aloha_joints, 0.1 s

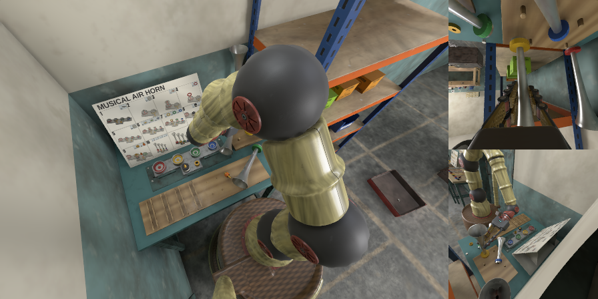R joints -16 -5 39 117 -82 71 -31, 479 -143 177, 29 -89 -35, 95 30 0, 24. Torso joints 99. Camera 38 166 774, 47 -20 -86, -39 -92 0
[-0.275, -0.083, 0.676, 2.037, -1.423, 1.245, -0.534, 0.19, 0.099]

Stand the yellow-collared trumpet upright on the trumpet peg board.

[-0.276, -0.075, 0.685, 2.036, -1.429, 1.245, -0.525, 0.11, 0.099]
